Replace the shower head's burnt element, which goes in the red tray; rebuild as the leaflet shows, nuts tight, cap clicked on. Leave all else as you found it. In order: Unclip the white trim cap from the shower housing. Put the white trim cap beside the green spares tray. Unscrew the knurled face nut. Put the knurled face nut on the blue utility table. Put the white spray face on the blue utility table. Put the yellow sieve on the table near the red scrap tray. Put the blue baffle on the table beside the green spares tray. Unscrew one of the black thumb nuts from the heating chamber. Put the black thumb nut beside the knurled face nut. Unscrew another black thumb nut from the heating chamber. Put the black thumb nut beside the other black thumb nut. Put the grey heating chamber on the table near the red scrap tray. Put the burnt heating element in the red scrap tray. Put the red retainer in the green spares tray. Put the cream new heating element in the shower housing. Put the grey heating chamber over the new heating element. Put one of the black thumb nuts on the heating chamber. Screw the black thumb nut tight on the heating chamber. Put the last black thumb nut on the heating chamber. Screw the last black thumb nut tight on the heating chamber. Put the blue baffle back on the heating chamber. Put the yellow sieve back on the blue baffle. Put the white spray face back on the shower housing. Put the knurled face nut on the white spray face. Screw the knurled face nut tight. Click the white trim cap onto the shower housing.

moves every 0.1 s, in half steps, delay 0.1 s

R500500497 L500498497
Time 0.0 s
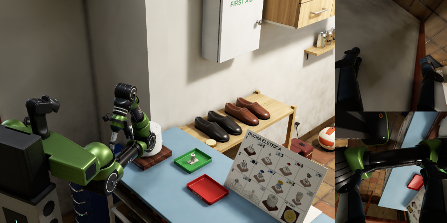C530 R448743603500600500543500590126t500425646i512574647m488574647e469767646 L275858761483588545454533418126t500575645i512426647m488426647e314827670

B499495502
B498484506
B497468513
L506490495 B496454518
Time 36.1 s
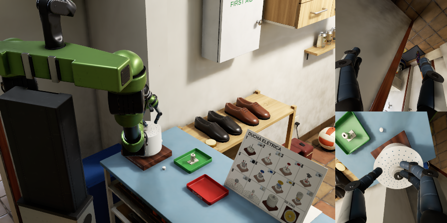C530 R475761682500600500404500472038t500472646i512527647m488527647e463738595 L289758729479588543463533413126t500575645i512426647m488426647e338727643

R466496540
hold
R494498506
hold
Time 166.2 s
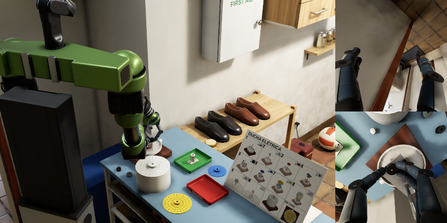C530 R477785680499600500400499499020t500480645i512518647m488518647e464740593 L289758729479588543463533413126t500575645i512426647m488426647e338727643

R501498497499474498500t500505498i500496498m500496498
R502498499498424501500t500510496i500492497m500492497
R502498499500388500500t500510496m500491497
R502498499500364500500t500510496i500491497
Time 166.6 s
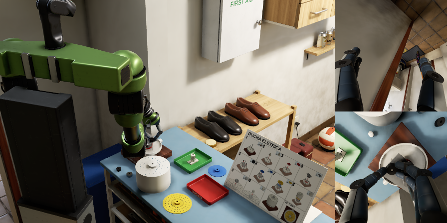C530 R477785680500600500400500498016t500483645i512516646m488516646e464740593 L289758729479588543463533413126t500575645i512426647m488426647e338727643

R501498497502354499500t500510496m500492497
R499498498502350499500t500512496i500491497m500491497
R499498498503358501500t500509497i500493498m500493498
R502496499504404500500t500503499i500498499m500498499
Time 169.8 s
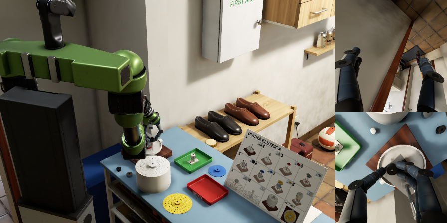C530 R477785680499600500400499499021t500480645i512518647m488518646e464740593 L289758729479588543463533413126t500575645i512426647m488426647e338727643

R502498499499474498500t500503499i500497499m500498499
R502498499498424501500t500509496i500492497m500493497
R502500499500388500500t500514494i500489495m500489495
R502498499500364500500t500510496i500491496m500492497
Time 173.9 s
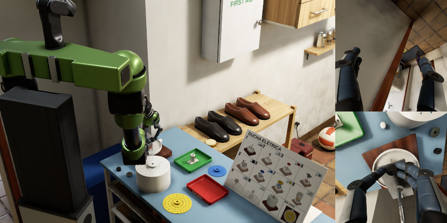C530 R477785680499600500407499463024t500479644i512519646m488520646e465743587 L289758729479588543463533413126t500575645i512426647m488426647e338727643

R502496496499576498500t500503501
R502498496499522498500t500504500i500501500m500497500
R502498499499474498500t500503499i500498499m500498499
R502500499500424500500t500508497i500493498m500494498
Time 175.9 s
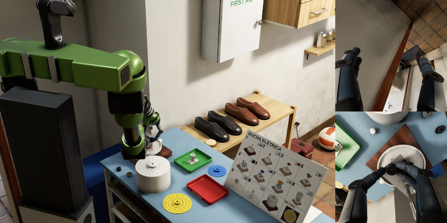C530 R477785680499600500400499499021t500480645i512518647m488519647e464740593 L289758729479588543463533413126t500575645i512426647m488426647e338727643

R502498496500474500500t500507497i500494498m500495498
R502498499498424501500t500512494i500490496m500490496
R502498499500388500500t500515493i500487495m500488495
R502498499500364500500
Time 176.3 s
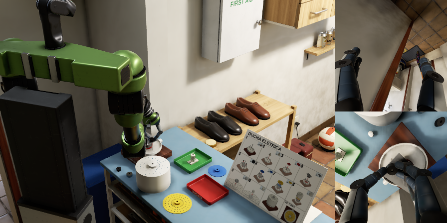C530 R478785680500600500400500498016t500483645i512516646m488517646e464740593 L289758729479588543463533413126t500575645i512426647m488426647e338727643

R499496498502354499500t500513495i500488496m500488496
R499496498502348499500
R499496498504356500500m500489496
R500496500504392500500
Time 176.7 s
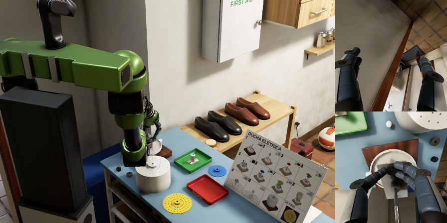C530 R477785680499600498428498431015t500483644i512514646m488516646e466744583 L289758729479588543463533413126t500575645i512426647m488426647e338727643

R502496499
hold
hold
hold
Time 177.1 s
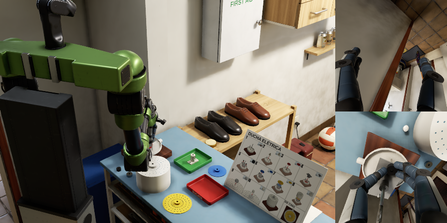C530 R477785680500600500467500406015t500483644i512514646m488516646e467746579 L289758729479588543463533413126t500575645i512426647m488426647e338727643

hold
R501496497500510500500t500510496i500491497m500492497
R501496497500528500500t500503499i500497499m500497499
R502498496500566500500t500499500i500501500m500501500
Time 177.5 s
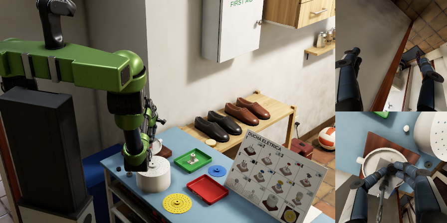C530 R477785680500600500465500406015t500483644i512514646m488516646e468746578 L289758729479588543463533413126t500575645i512426647m488426647e338727643

R502498496500604500500t500498500i500502500m500502500
R502498496500632500500t500497500i500504500m500503500
R502498496502646499500t500497500i500504500m500503500
R503498498501650497500t500497500
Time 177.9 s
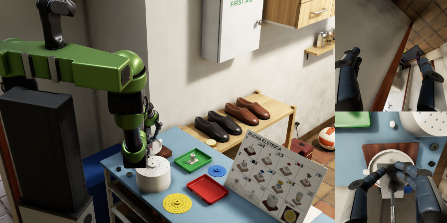C530 R477785680499600499423499437021t500480645i512517646m488519646e466745582 L289758729479588543463533413126t500575645i512426647m488426647e338727643

R503498498501646497500t500498500i500497500m500497500
R502496496501618497500t500498501
R502496496501578497500
R502496496499522498500t500500501i500499500m500501500
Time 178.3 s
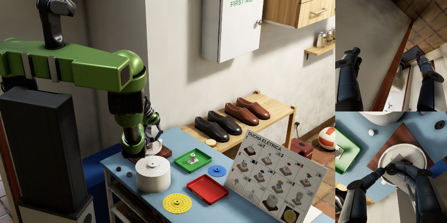C530 R477785680500600501400499505023t500477645i512517647m488518646e464740593 L289758729479588543463533413126t500575645i512426647m488426647e338727643

R502498499499474498500t500506498i500496498m500497499
R502498499498424501500t500512496i500492497m500493498
R500500500500386500500t500515494i500488495m500489496
R502498499500362500500
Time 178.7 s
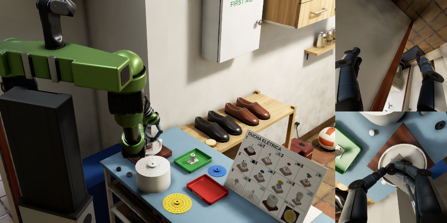C530 R477785680500600500400500491016t500483644i512515646m488515646e464739593 L289758729479588543463533413126t500575645i512426647m488426647e338727643

R502498499502352499500t500507498i500492498m500494498
R502496499502350499500t500507498i500492498
R502496499503358501500t500506498i500493498
R502496499504406500500t500503499i500498499m500498499
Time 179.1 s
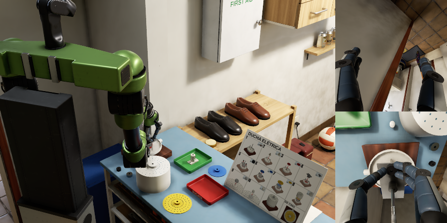C530 R477785680500600498436499423015t500483644i512514646m488515645e466744583 L289758729479588543463533413126t500575645i512426647m488426647e338727643

R502498499504466500500t500500499i500501500m500501500
R502498496503540501500t500498500i500502500m500502500
R502498496501594502500t500497500i500503500m500503500
R502498496501630502500
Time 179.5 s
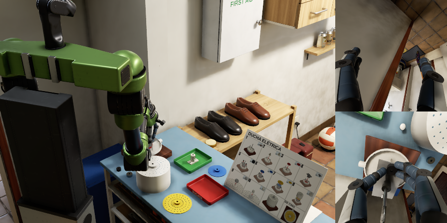C530 R477785680500600499449500414018t500481644i512516646m488517646e467746579 L289758729479588543463533413126t500575645i512426647m488426647e338727643

R502498496502646499500
R503498498501650497500
R503496498501646497500t500500502i500497501m500498501
R503496498499616498500t500501502i500497500m500497501
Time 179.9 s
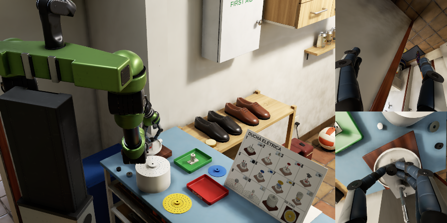C530 R477785680499600500404499472022t500479644i512518646m488518646e465743587 L289758729479588543463533413126t500575645i512426647m488426647e338727643

R502496496499576498500t500502501
R502498496499522498500t500504500i500500499m500501500
R502498496499474498500t500502499i500497499m500498499
R502498499500424500500t500506498i500493498m500494498
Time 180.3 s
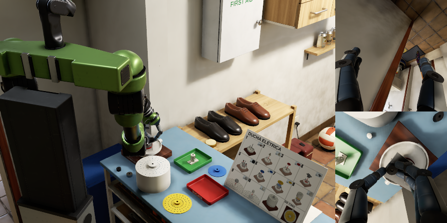C530 R478785680500600501401500511019t500482645i512517647m488518647e464738595 L289758729479588543463533413126t500575645i512426647m488426647e338727643

R502498499500388500500t500511495i500488496m500489496
R501498497500364500500t500514494i500486495m500488496
R501498497500354500500
R501498497502350499500m500489496
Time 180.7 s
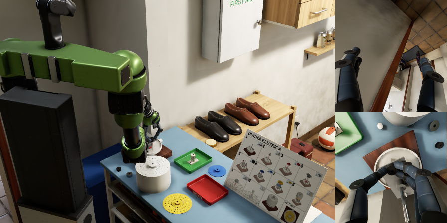C530 R477785680499600499411499455015t500483644i512515646m488516646e465742588 L289758729479588543463533413126t500575645i512426647m488426647e338727643

R502498499503358498500t500510496i500491497m500492497
R502496499t500504499i500497499m500497499
R502496499504466500500t500499500i500501500m500501500
R502498496503538501500t500498500i500502500m500502500
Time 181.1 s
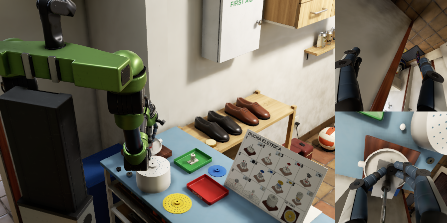C530 R477785680501600499458500409016t500482645i512515646m488516646e467746580 L289758729479588543463533413126t500575645i512426647m488426647e338727643

R502498496501594502500t500497500i500503500m500503500
R502498496500630500500t500497500i500504500m500503500
R503498498500646500500m500503500
R502496499501650497500i500504500m500503500
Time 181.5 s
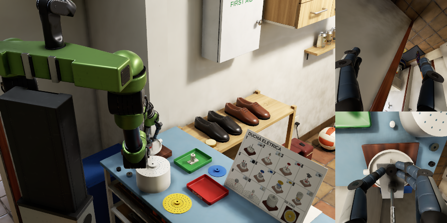C530 R477785680499600499422499437023t500479645i512518647m488519646e466745582 L289758729479588543463533413126t500575645i512426647m488426647e338727643

R503496498501646497500t500503501i500496500m500496500
R502496496501616497500
R502496496499578498500
R502498496499522498500t500501500i500499500m500499500
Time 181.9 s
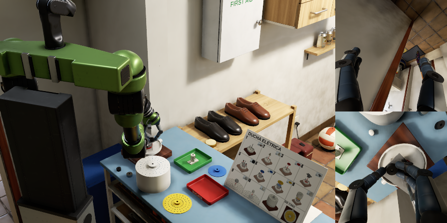C530 R477785680499600501400499505020t500481646i512517647m488517646e464740593 L289758729479588543463533413126t500575645i512426647m488426647e338727643

R503498498499474498500t500504498i500497499m500497499
R502498499500424500500t500510496i500493497m500493497
R502498499500388500500t500513495i500489496m500490496
R501498497500364500500t500509497i500491497m500493498
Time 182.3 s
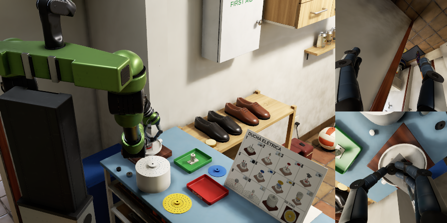C530 R477785680500600500400500491015t500483644i512516646m488515646e464739593 L289758729479588543463533413126t500575645i512426647m488426647e338727643

R501498497502352499500t500509497i500491497m500493498
R499498498502348499500t500511496i500490497m500492498
R499498498504356500500t500513495i500490496m500491497
R502496499504394500500t500514494i500490496m500490496
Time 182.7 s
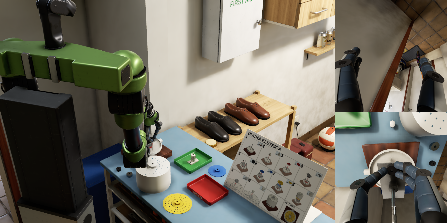C530 R477785680500600498436499423014t500484644i512514646m488515646e466744583 L289758729479588543463533413126t500575645i512426647m488426647e338727643

R502496499504438500500
hold
hold
Rt500508497i500493497m500494498
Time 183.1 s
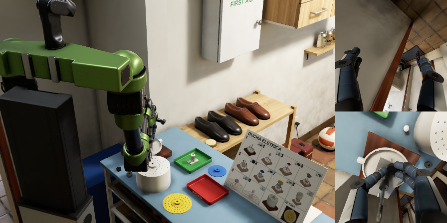C530 R477785680500600500467500406014t500484644i512515646m488515646e467746579 L289758729479588543463533413126t500575645i512426647m488426647e338727643

hold
Rt500506498i500494498m500495498
R502498496500512500500t500502499i500498499m500498499
R502498496500528500500t500499500i500501500m500501500
R502498496500566500500t500498500i500502500m500502500
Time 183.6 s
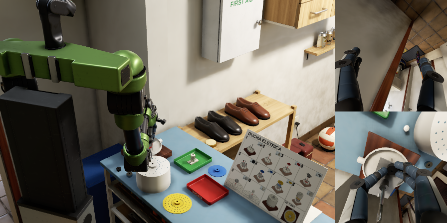C530 R477785680500600500465500406015t500483644i512516646m488516646e467746578 L289758729479588543463533413126t500575645i512426647m488426647e338727643

R502498496500604500500t500497500i500503500m500503500
R502498496500632500500t500497500i500504500m500503500
R502498496500646500500
R502498496502650499500t500498500
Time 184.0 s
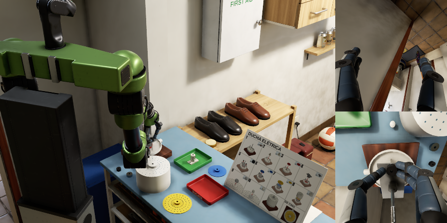C530 R477785680499600499422499437022t500480645i512519646m488519646e466745582 L289758729479588543463533413126t500575645i512426647m488426647e338727643

R502498496501646497500t500502501i500496500m500497500
R502498496501616497500m500496500
R502496496498576497500t500503501
R502496496499522498500t500499500i500501500m500501500
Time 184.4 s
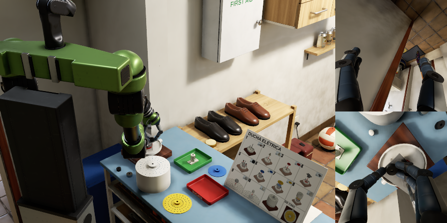C530 R477785680500600501400500505020t500481645i512517646m488518646e464740593 L289758729479588543463533413126t500575645i512426647m488426647e338727643

R502496499499474498500t500505498i500497499m500496499
R502498499500424500500t500511495i500492497m500491497
R502500499500388500500t500515494i500488496m500487496
R501498497500364500500m500489496
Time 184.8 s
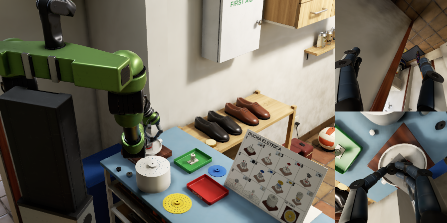C530 R478785680500600500400500491016t500483644i512516646m488516646e464740593 L289758729479588543463533413126t500575645i512426647m488426647e338727643

R501498497500354500500i500489496m500489496
R499498498502348499500t500513495m500489496
R501498497503356501500t500510496i500492497m500492497
R501496497504404500500t500503499i500498499m500497499
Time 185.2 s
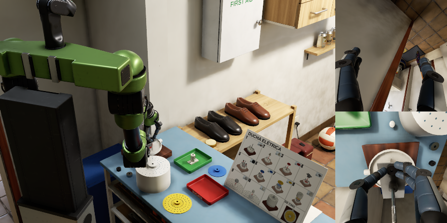C530 R477785680500600498436498424015t500483644i512515646m488516646e466744583 L289758729479588543463533413126t500575645i512426647m488426647e338727643

R501496497504466500500t500499500i500501500m500501500
R502498496503540501500t500498500i500502500m500502500
R502498496500594500500t500497500i500503500m500504500
R502498496500630500500i500504500
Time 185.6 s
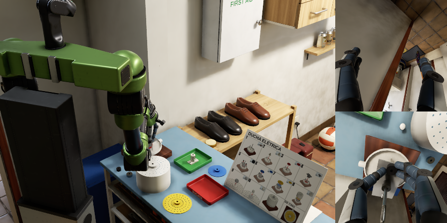C530 R477785680500600499449499414019t500481644i512516646m488518646e467746579 L289758729479588543463533413126t500575645i512426647m488426647e338727643

R503498498502644499500t500498500i500503500
R503498498501650497500
R503496498501646497500t500502501i500497500m500496500
R503496498501618497500
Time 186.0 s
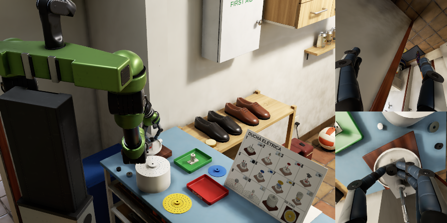C530 R477785680499600500404499472024t500479644i512519646m488520646e465743587 L289758729479588543463533413126t500575645i512426647m488426647e338727643

R503496498501578497500t500503501i500497501
R502496496499522498500t500504500i500497500m500497500
R501498497499474498500t500503499i500498499m500498499
R502498499498424501500t500507497i500494498m500494498
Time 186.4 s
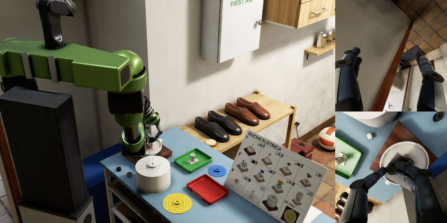C530 R478785680500600500401500511018t500482645i512517647m488517647e464738595 L289758729479588543463533413126t500575645i512426647m488426647e338727643

R502500499500386500500t500509496i500493497m500492497
R502498499500362500500m500494498
R501498497502352499500t500510496i500492497m500492497
R499498498502350499500t500511496i500491497m500491497
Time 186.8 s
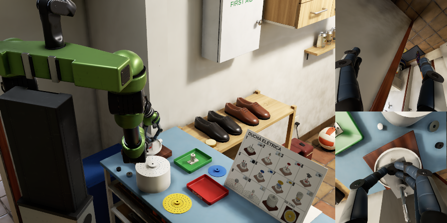C530 R477785680499600499411499455015t500484644i512515646m488515646e465742588 L289758729479588543463533413126t500575645i512426647m488426647e338727643

R499498498503356501500t500509497i500493498m500493498
R501496497504396500500t500503499i500498500m500498500
R502496499504448500500t500499500i500502500m500502500
R502498496503514501500t500498500i500503500m500503500
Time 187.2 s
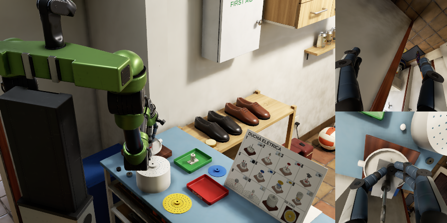C530 R477785680500600499461499408015t500483644i512515646m488515646e467746580 L289758729479588543463533413126t500575645i512426647m488426647e338727643

R502498496501564502500t500497500i500504500m500504500
R502498496501598502500t500497500i500504500
R502498499502608499500t500498501i500498501m500497501
R502498499501586497500t500504499i500496499m500496499
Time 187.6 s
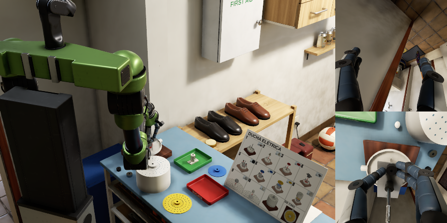C530 R477785680499600500435499424022t500480645i512519646m488519646e466745581 L289758729479588543463533413126t500575645i512426647m488426647e338727643

R502498499501552497500t500511497i500491498m500492498
R502498496500520500500t500504500i500498500m500498500
R502498496500496500500t500502500i500497500m500497500
R501498497500460500500t500507498i500492498m500492498
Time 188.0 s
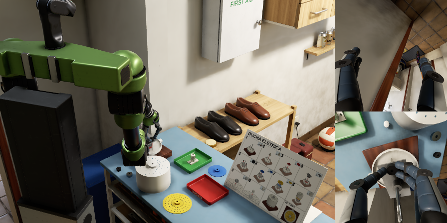C530 R477785680500600500416500446018t500482645i512517646m488516646e465744585 L289758729479588543463533413126t500575645i512426647m488426647e338727643

R501498497500424500500t500513494i500487495m500487495
R500498500500398500500i500488495
R502498499502390499500t500514494i500488495m500488495
R502496499503416501500i500490497
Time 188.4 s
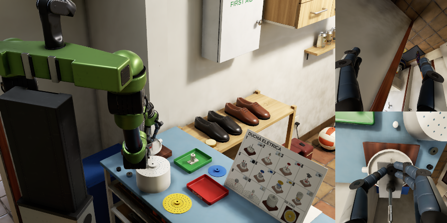C530 R477785680500600499442499419014t500483644i512514645m488514646e466745581 L289758729479588543463533413126t500575645i512426647m488426647e338727643

R502492499m500489496
R503490498i500489496
R503490498
hold
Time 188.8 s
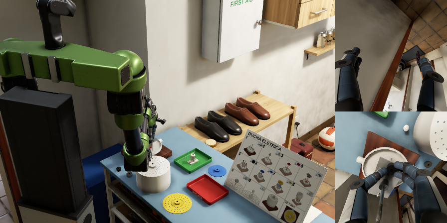C530 R477785680500600500467500406013t500483644i512515646m488513646e467746579 L289758729479588543463533413126t500575645i512426647m488426647e338727643

hold
hold
hold
R501480497
R499460494
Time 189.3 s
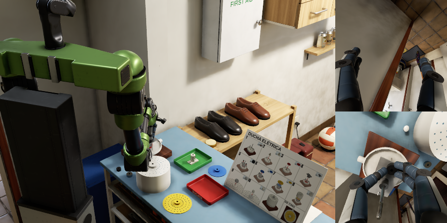C530 R477784680500600500468500405013t500484644i512515646m488513646e468746579 L289758729479588543463533413126t500575645i512426647m488426647e338727643

R480438482
R455432465499498498500
R423448444
R400474430
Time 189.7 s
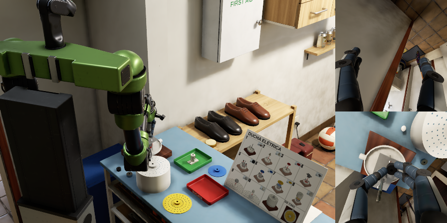C530 R475777678500600500468500405013t500484644i512515646m488513646e467746578 L289758729479588543463533413126t500575645i512426647m488426647e338727643

R386506429497498499500
R381530440497496499500
R383554462
R386572483497496499500
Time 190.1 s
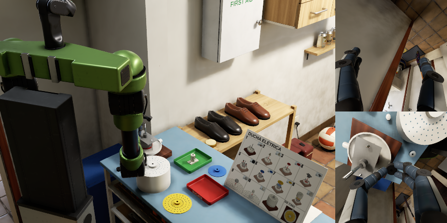C530 R458775669501600500469500405013t500484644i512515646m488513646e463748571 L289758729479588543463533413126t500575645i512426647m488426647e338727643

R391588506
R399596522497496499500
R404602531
R412604533500496500500
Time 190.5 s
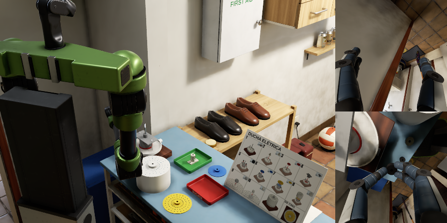C530 R441787668502600498471499404013t500484644i512515646m488513646e459748571 L289758729479588543463533413126t500575645i512426647m488426647e338727643

R424604528
R439598523
R457586515500498500500
R475570509
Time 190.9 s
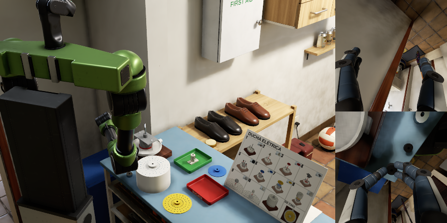C530 R428804673503600497472498404013t500484644i512515646m488513646e454746577 L289758729479588543463533413126t500575645i512426647m488426647e338727643

R488552503
R497538499t500512496i500487495
R501526497
R501520497t500509497i500490496m500492497
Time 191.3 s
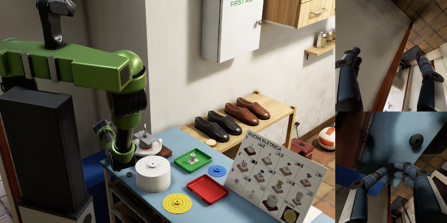C530 R424814675503600497473498404013t500484644i512515646m488513646e452744581 L289758729479588543463533413126t500575645i512426647m488426647e338727643

Rt500503499i500497499m500497499
Rt500499500i500501500m500501500
Rt500498500i500503500m500502500
Rt500497500i500504500m500504500
